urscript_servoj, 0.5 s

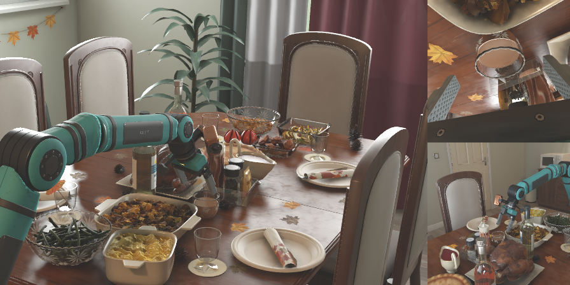R joints 2 28 73 -6 51 13, 1033 -58 874, 45 -10 -89, 22 98 0, 110. Camera -638 -995 1644, 84 45 -31, 48 -88 4
servoj([0.0416, 0.4950, 1.2739, -0.1033, 0.8969, 0.2246])
rq_move(0)

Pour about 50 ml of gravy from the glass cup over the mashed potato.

servoj([0.0432, 0.5198, 1.2698, -0.1041, 0.8765, 0.2252])
